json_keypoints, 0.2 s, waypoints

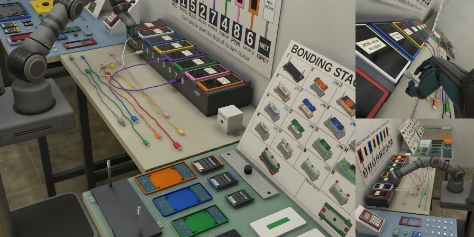R 532 192 87, 15 0 -99, 0 -100 0, 9, tips 14 24 91, 14 56 91, 5 36 61. Base. Camera -146 -1436 802, 41 74 -54, 88 -47 2
{"arm": {"points": [514.5, 192.5, 205.6, 532.4, 206.9, 86.9, 532.4, 177.6, 87.0], "thumb": [14.4, 24.1, 90.9], "index": [14.4, 55.8, 91.5], "middle": [5.4, 36.2, 60.7]}, "base": [0.0, 0.0, 0.000]}

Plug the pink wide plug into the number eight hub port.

{"arm": {"points": [514.4, 192.6, 205.2, 532.7, 208.2, 86.6, 532.7, 177.0, 86.6], "thumb": [14.2, 22.3, 90.5], "index": [13.9, 56.0, 91.0], "middle": [5.4, 36.5, 61.4]}, "base": [-0.1, 0.0, 0.000]}
